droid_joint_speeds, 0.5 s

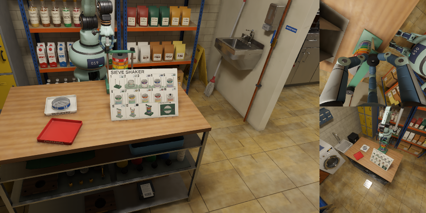R joints 5 9 107 1 59 -168, 427 -37 310, -1 0 -100, -96 29 1, 26, tips 0 -20 147, 19 11 146, -19 10 147. Torso joints 309. Base. Camera 1790 -581 879, -66 49 -57, 55 83 8

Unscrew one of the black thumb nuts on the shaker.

[0.01, 0.00, 0.00, 0.01, -0.01, 0.37, 0.76, 0.000, -0.041, 0.015, 0.043, 0.024, 0.019, -0.046, 0.027, 0.021, 0.000, 0.000, 0.000, 0.000]
